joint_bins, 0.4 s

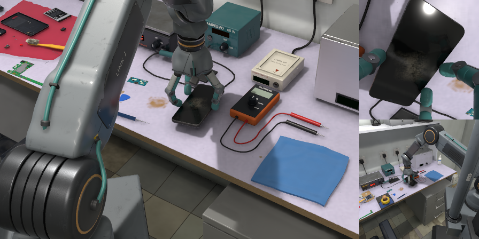R joints -62 57 80 -13 49 -94, 338 522 43, 0 0 -100, -80 60 0, 67, tips 0 -56 146, 24 25 144, -22 26 144. Torso joints 505. Camera 166 -547 874, 10 77 -64, 99 -16 -4

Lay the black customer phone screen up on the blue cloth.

157 109 154 130 120 104 92 128 128 128 130 127 129 125 126 129 128
